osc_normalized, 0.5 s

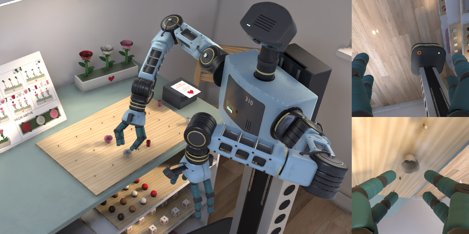R 401 -266 874, 40 31 -86, -61 79 1, 39, tips 19 -28 131, 19 27 132, -19 27 132, -19 -27 131. L 447 233 1110, 0 0 -100, 0 -100 0, 112, tips 19 66 131, 19 -66 131, -19 -66 131, -19 66 131. Base. Camera 960 917 2012, -43 -67 -61, -87 49 8

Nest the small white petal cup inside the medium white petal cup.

[-0.001, -0.011, -0.005, 0.000, 0.000, 0.000, 0.31, 0.000, 0.000, 0.000, 0.000, 0.000, 0.000, 0.000, 0.000, 0.000, 0.000, 0.000, 0.000, 0.000, 0.000, 0.000, 0.000, 0.000, 0.000, -1.00, 0.000, 0.000, 0.000, 0.000, 0.000, 0.000, 0.000, 0.000, 0.000, 0.000, 0.000, 0.000, 0.000, 0.000, 0.000]
